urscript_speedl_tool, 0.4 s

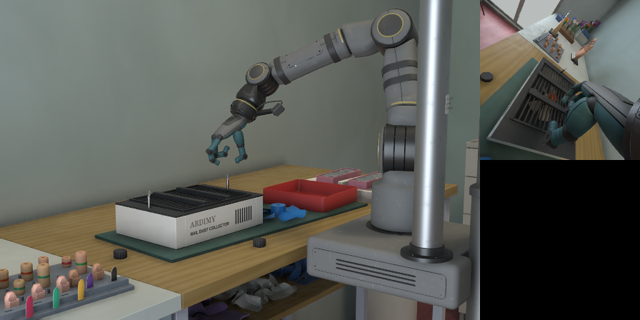R -30 241 1468, 1 100 0, -85 0 -53, 26, tips 13 13 91, 13 66 91, 5 36 62. Base. Camera 385, 0 15 99, 100 1 0

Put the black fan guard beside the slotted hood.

speedl(in_tool([-0.010, 0.207, 0.018, 0.00, 0.00, -0.48]), a=5)
rq_move(173)
set_thumb([0.000, 0.000, 0.000])
set_index([0.000, 0.000, 0.000])
set_middle([0.000, 0.000, 0.000])
set_base([0.000, 0.000, 0.000])
